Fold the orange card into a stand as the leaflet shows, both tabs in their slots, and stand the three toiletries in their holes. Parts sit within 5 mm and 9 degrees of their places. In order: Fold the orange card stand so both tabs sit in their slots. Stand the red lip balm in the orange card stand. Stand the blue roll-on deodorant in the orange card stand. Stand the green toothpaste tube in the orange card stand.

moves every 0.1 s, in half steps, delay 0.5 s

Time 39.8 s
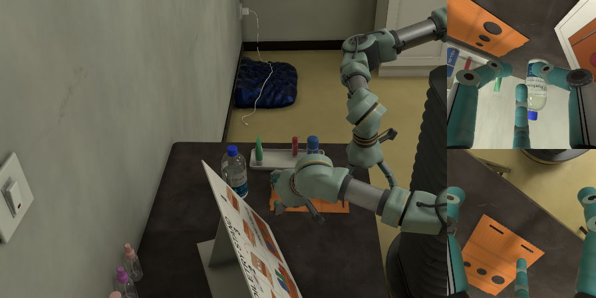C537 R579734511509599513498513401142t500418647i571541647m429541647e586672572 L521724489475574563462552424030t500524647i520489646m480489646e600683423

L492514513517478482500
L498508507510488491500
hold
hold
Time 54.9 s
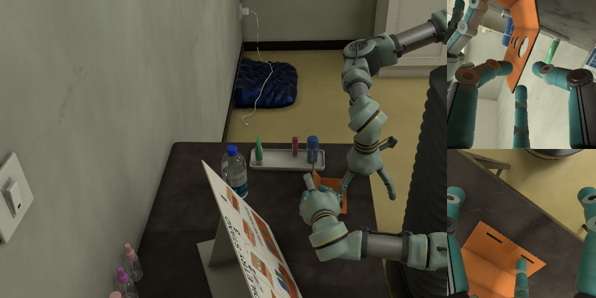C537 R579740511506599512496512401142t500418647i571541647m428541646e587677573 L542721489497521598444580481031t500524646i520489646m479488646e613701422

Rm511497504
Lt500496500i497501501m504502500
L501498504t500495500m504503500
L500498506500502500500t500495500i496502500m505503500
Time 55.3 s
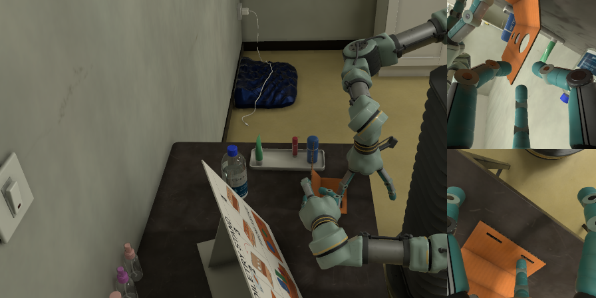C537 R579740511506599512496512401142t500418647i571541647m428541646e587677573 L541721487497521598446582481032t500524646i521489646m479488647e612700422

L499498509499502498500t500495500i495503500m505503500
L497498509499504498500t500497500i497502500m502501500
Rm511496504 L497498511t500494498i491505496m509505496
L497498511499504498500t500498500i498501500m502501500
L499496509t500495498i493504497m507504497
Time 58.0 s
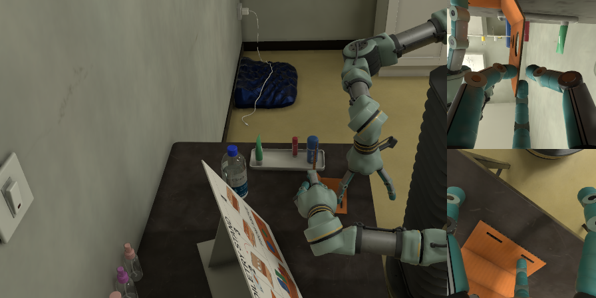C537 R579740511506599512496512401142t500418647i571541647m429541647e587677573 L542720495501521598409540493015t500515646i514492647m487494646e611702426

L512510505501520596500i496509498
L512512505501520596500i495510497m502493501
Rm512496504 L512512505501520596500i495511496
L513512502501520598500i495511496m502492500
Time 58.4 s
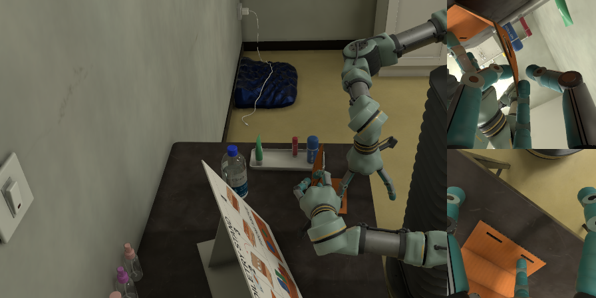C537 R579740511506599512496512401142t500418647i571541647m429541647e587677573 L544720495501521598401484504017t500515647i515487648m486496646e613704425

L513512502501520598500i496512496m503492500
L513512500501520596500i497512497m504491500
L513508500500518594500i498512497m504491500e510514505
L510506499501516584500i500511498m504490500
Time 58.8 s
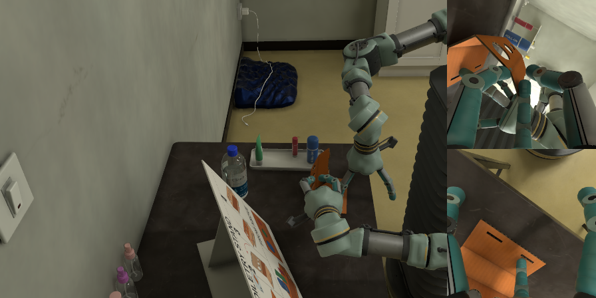C537 R579740511506599512496512401142t500418647i571541647m429541647e587677573 L546722495501521598427433515017t500515647i513486648m485497647e615705425

L510506499501514569500i502511499m503489501
Rm512496504 L506502500500510546500i503511498m503488501
Li503512498m502487502
L499496503499500498500i503513498m502485502
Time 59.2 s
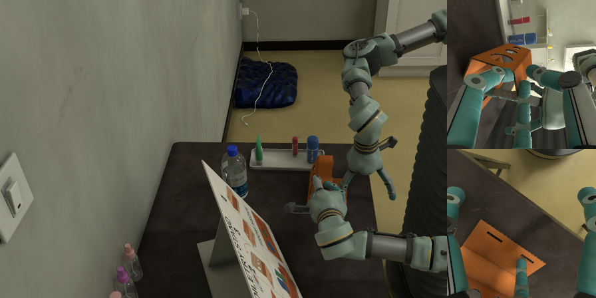C537 R579740511506599512496512401142t500418647i571541647m429541647e587677573 L548724495501521598484403521012t500515647i508490645m486496646e617707424

L496492501500494475500m501484502
L492490502500488446500i503514497m500484502
L490486503500482420500i504515497m500483502
L490486503499480402500i503515497
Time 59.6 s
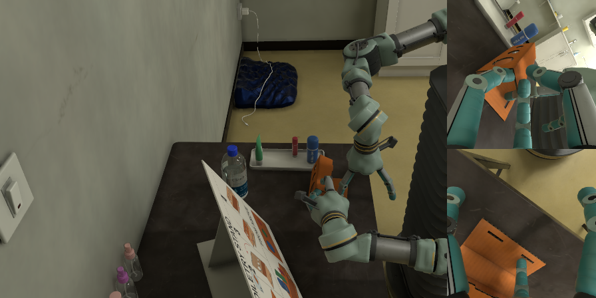C537 R579740511506599512496512401142t500418647i571541647m429541647e587677573 L550726495501521598516403520012t500515647i510489646m488497645e618709424

L492486502500478391500i502515497m498483503
L496490501498476387500i500514496
L498490501498476387500i498511496m498487502
L500490500499476389500i496508496m501490501e494498502
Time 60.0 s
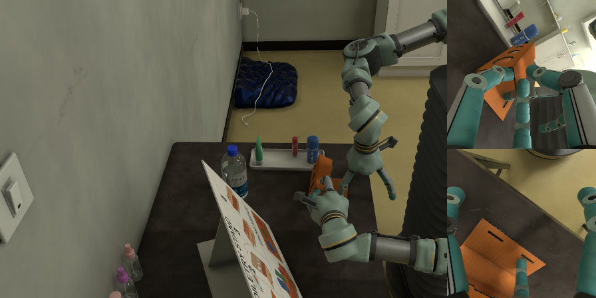C537 R579740511506599512496512401142t500418647i571541647m429541647e587677573 L549725495501520598496402520012t500515647i512490647m489496645e617708425

L500492500499476389500i495505497m500497500
L500496500498476387500i495503497m501500500
L496498499498476387500i495500498m501503500
L486500496500476391500i496498499m502505499
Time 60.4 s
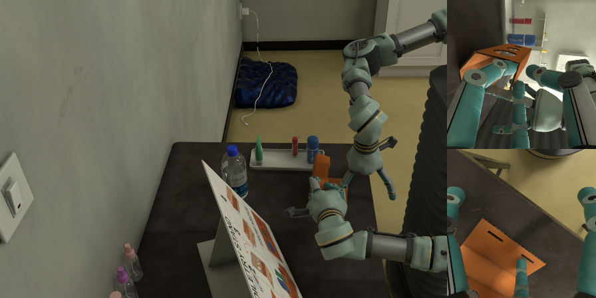C537 R579740511506599512496512401142t500418647i571541647m429541647e587677573 L547723495501521598435426516020t500515647i518499647m487484648e616706424

L476504491499478398500t500499500i498496501m502506499
L473504481500482418500i499495502m501507499
L477500474499488442500i501493502m501504499
L485498471499494469500i501494502m501505499
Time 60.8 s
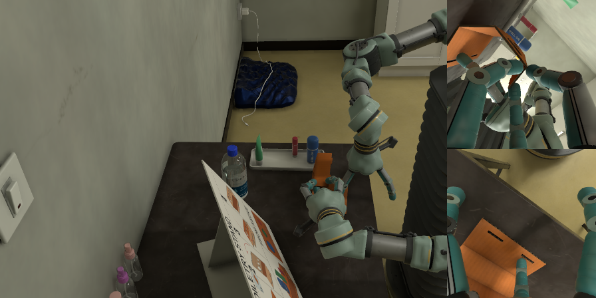C537 R579740511506599512496512401142t500418647i571541647m429541647e587677573 L547722495501521598401484505020t500515647i515503644m487481648e615705424

Rm511496504 L492498475m500505499
L498496486m499503500
hold
hold
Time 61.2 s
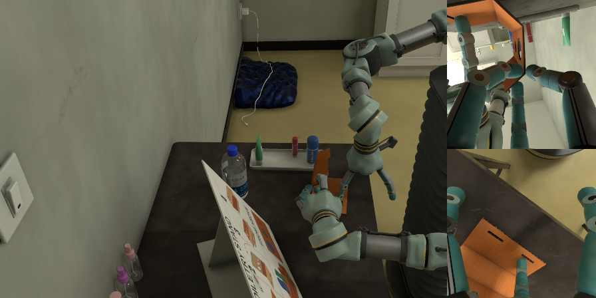C537 R579740511506599512496512401142t500418647i571541647m429541647e587677573 L543723493501521598409540492014t500515647i512498645m487488648e611702425

hold
R508504504 L502496499t500508500i507495500m493496500
R507502502 Lt500517500i514491500m486492500
R505494503 L501496496t500523500i520488500m480489500
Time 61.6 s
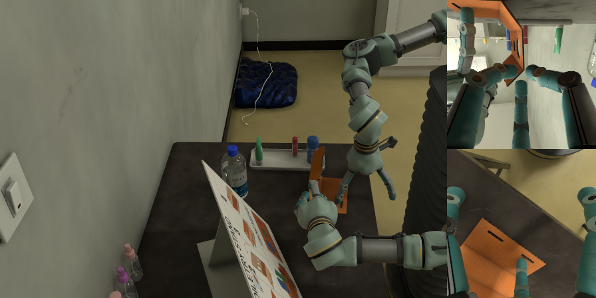C537 R579740511506599512496512401142t500418647i571541647m429541647e587677573 L541723488501521598413549491013t500515647i513493647m487492647e610700425

R505486503 L499494496498500501500t500525500i523487500m477487500
R504478505503494495500m509496503 L493490498494502500500
R501472510503488497500 L488488502487504500500
R497474518504476501500m495502498 L479484507480506502500t500503500
R495482525507466502500m491503497 L473484513473508502500i502499500
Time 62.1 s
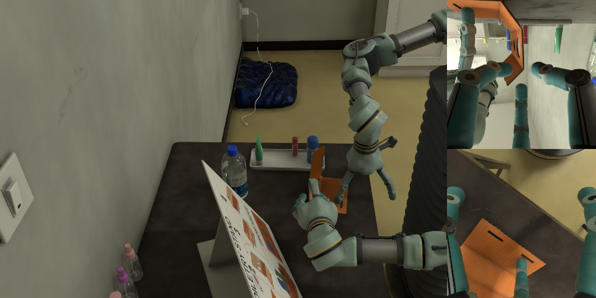C537 R579740511507599512496512401142t500418647i571541647m431541647e587676573 L541723488501521598413548491043t500531647i525485647m475485647e610700425

R495490531507456502500m491503497 L464482518470512503500
R494492533507452502500 L460482521465512503500
R494496535506450505500 L460480521463514503500
R494498535506452505500m499501499 L461480523463514503500
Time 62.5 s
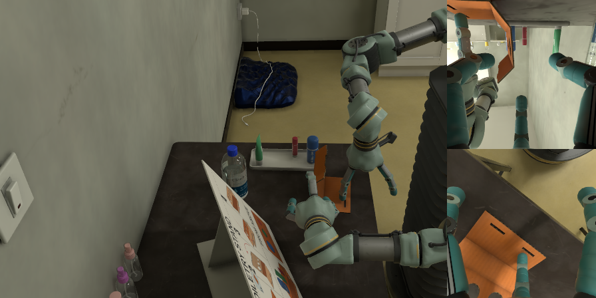C537 R579736512507599514503514401141t500418647i571541647m438537650e586673573 L538722488503527596413548489078t500548647i541477647m459476647e607697425

R496502528506458505500 L465480523463514503500
R497506524505468503500 L470480524463514503500
R500510513 L481480525463514503500
R500510508503492501500 L492480528463514503500
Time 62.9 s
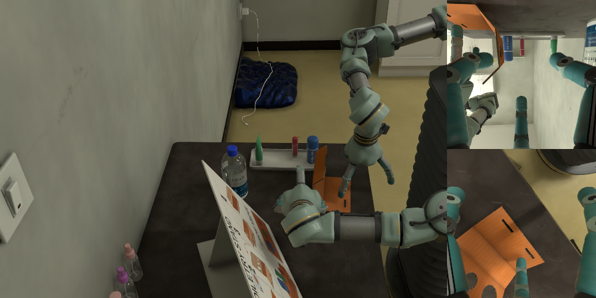C537 R577735518500598520533519408142t500418647i571541647m430540647e585667576 L531720491510547587411543487080t500548647i542476647m459476647e597686432

L510482532465514503500
R503502501500498500500 L522482537465514503500
L531484539465516501500
L533482540465516501500
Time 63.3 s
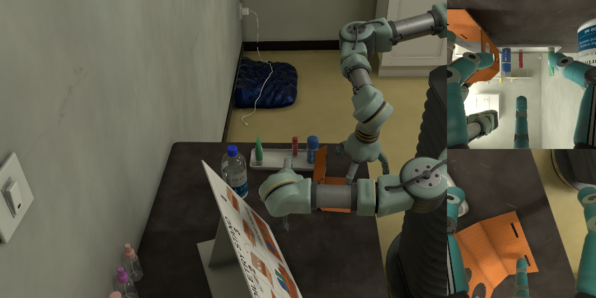C537 R576737522494597522549522415142t500418647i571541647m429541646e585665578 L525718494516565574409539486080t500548647i542476647m459476647e587674443

L534482542465516501500
L531484540465516501500
L530484537468514499500
L527486532473512500500
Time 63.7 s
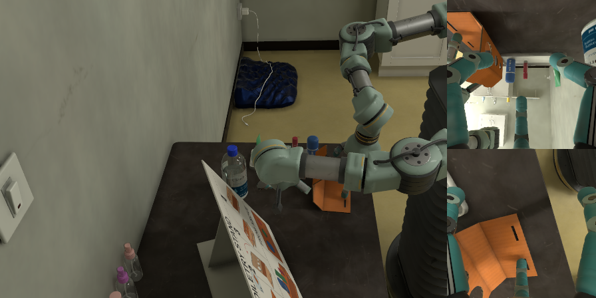C537 R576738522494597522550522416142t500418647i571541647m429541646e585666578 L528716500521579557407535486080t500548647i542476647m459476647e584668447

L522490523479510500500
R503496501 L516492518485508500500
hold
hold
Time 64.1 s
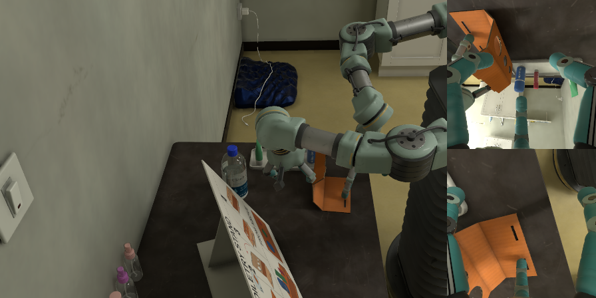C537 R576738522494597522550522416142t500418647i571541647m429541646e585666578 L533714505525588540406532488080t500548647i542476647m459476647e582662452

hold
R505498503 L507496502
R508500504 L509496501500498500500
R513500507500498500500 L513496502
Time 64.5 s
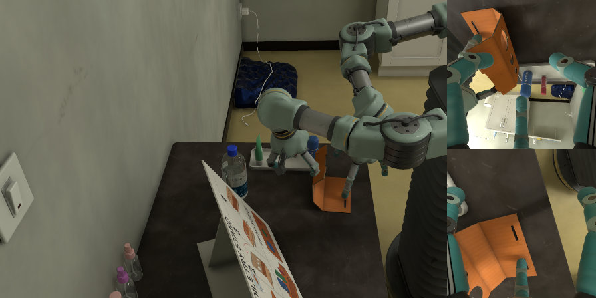C537 R576738522494597522550522416142t500418647i571541647m429541646e585666578 L535713508527592529406531489080t500548647i542476647m459476647e581659455

R515502508500496500500 L515498502500496500500
R513504507 L513498502
R508508504 L511498501
R503510501
R503510501
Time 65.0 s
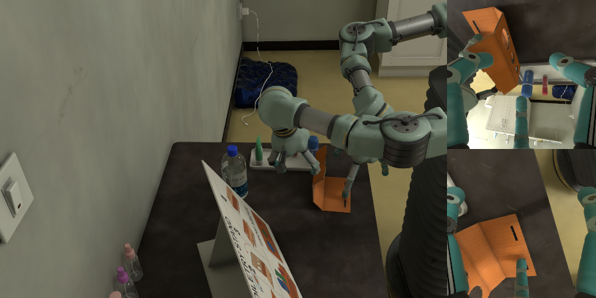C537 R577738522494597522550522416142t500418647i571541647m429541646e585666578 L536713508527592529406531488080t500548647i542476647m459476647e581659454

R503510501 L507500502
L509502501
L516508499
R503508501m501500501 L524514495
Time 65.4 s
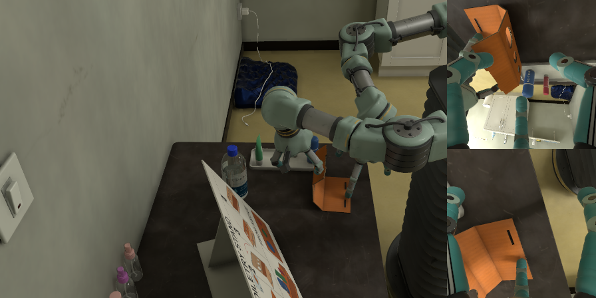C537 R579739523494597522551522417142t500418647i571541647m429541646e585667579 L538713508526592530406531487080t500548647i542476647m459476647e582660452

L531522492e511532476
L536526493
Rm501501501 L534534496
Rm502501501 L528538495
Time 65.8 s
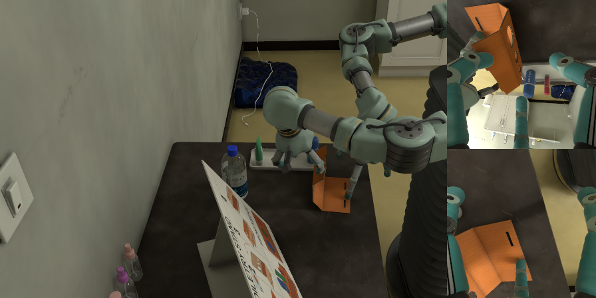C537 R579740523493598520551521417142t500418647i571541647m428541646e585668580 L539713508526592530406531487080t500548647i542476647m459476647e582661451

L524542497
Rm502502500 L522544495
L522546495501500502500
L522546495501500504500i501504501
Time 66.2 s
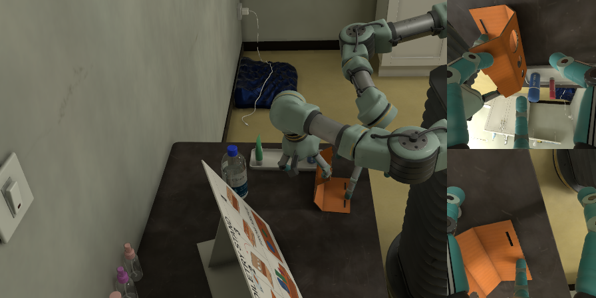C537 R579740523493598519551520416142t500418647i571541647m428540647e585668580 L544718507526592529406531487080t500548647i541476646m459476647e584666446

L522544497500500508500
L525542494502500512500i500506500
L527534494503500518500i500507500
L529528493505500524500
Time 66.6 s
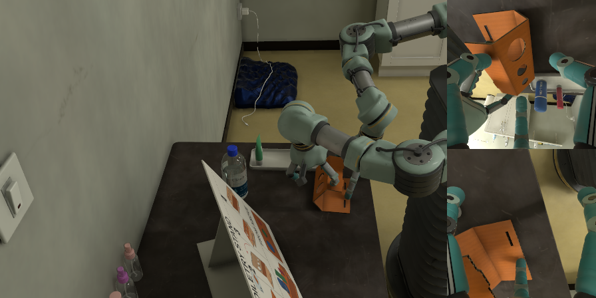C537 R579740523492598519551520416142t500418647i571541647m429540647e585668580 L548724506527592529406532487081t500548647i542473646m459476647e586672443

L532518494505500524500i500506500
L532512494505500522500
L530504495505500515500
L528502495
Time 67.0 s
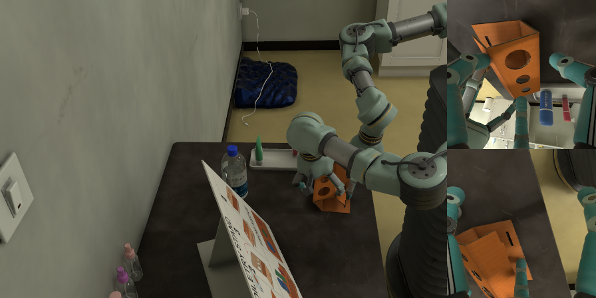C537 R579740523492598519551520416142t500418647i571541647m429541647e585668580 L552732506523593530405527487081t500548647i542473647m459476647e590678438

Rm502502501 L526500496
L524500497499500496500i499498500
L520502498498500494500i499497500
Rm502502500 L516500499t500496499i500497500
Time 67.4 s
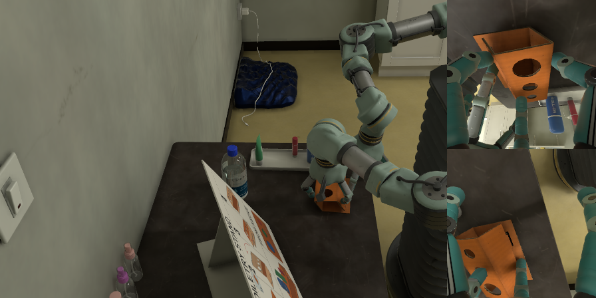C537 R579740523492598519551520416142t500418647i571541647m429541647e585668580 L557735504510594532402515487081t500549647i542478647m459476647e596682430

Lt500498500i498500500m502500500
Lt500494499i493503499m506503499
Lt500490499i489506498m511506498
Lt500489499i489506498m512506498
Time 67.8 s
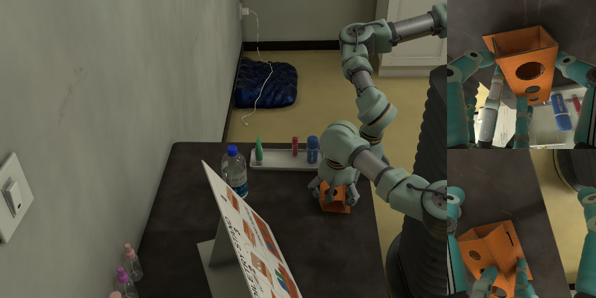C537 R579740523492598519551520416142t500418647i571541647m429541647e585668580 L560735503508594533402513488081t500551647i542478647m458477647e597683428

Lt500492500i496502500m506503500
Rm501501500 Lt500495500i502499501m499500501
Lt500498500i505497501m496498501
Rm501500500 L505502503t500498500i505497501m495497501
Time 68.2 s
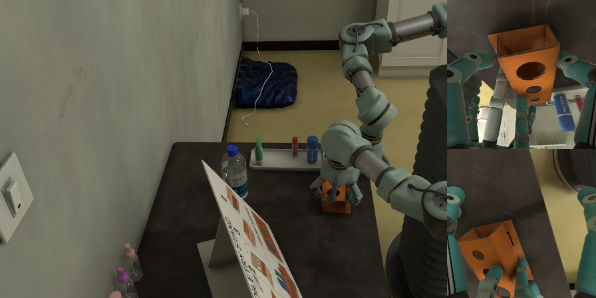C537 R579740523492598519551520416142t500418647i571541647m429542647e585668580 L561735503509594533402514488078t500552646i537479646m460477646e598683427

L505504503t500499500i505497500m495497500
L505506503
L504510501m497498500
L504512501i502499500
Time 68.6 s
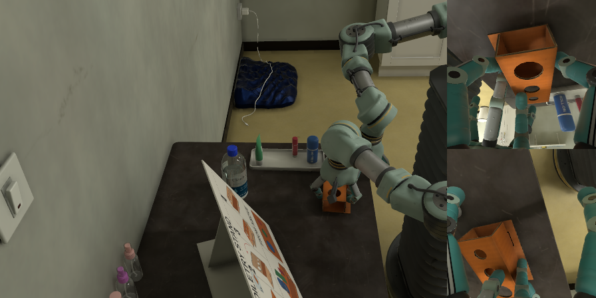C537 R579740523492598519551520416142t500418647i571541647m429542647e585668580 L561735503509594533402514488069t500550646i533481646m466481646e598683427

L504514501t500499500
hold
R501504504
R503500503m502500501
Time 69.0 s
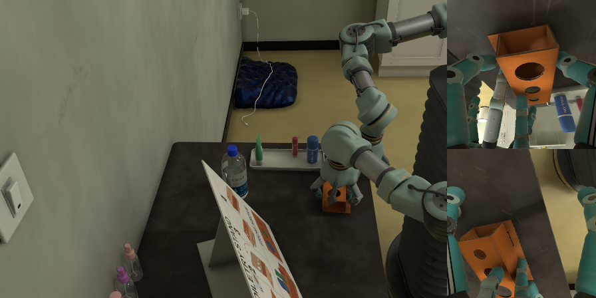C537 R579740523493598519551520416142t500418647i571541647m429541646e585668580 L561736503509594533402514488077t500551646i538478646m462478646e598683427

R503496501
R504492501
R508488500
R511488501
